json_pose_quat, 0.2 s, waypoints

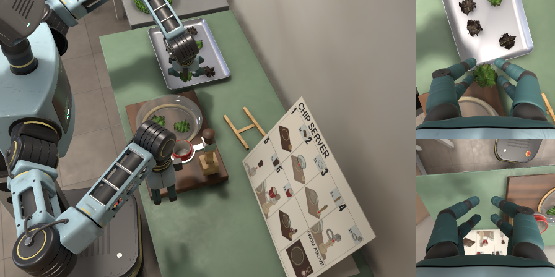R 362 -300 200, 0 0 -100, -12 99 1, 18, tips 19 -17 131, 19 17 131, -19 17 131, -19 -17 131. L 470 189 117, 6 48 -88, 99 -12 0, 29, tips 19 22 130, 19 -23 130, -19 -30 131, -19 30 131. Base. Camera 394 -864 1200, 8 58 -81, 99 -13 1
{"right": {"position": [0.362, -0.300, 0.200], "rotation": [0.001, 0.059, -0.998, -0.003], "gripper": 0.018, "thumb": [0.019, -0.017, 0.131], "index": [0.019, 0.017, 0.131], "middle": [-0.019, 0.017, 0.131], "ring": [-0.019, -0.017, 0.131]}, "left": {"position": [0.470, 0.189, 0.117], "rotation": [0.165, -0.725, -0.642, -0.188], "gripper": 0.029, "thumb": [0.019, 0.022, 0.130], "index": [0.019, -0.023, 0.130], "middle": [-0.019, -0.030, 0.131], "ring": [-0.019, 0.030, 0.131]}, "base": [0.000, 0.000, 0.000]}

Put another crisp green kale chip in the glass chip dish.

{"right": {"rotation": [0.000, 0.059, -0.998, -0.003], "thumb": [0.019, -0.018, 0.130], "ring": [-0.019, -0.016, 0.131]}, "left": {"position": [0.436, 0.112, 0.116], "rotation": [0.164, -0.721, -0.648, -0.182], "middle": [-0.019, -0.027, 0.131], "ring": [-0.019, 0.027, 0.131]}}
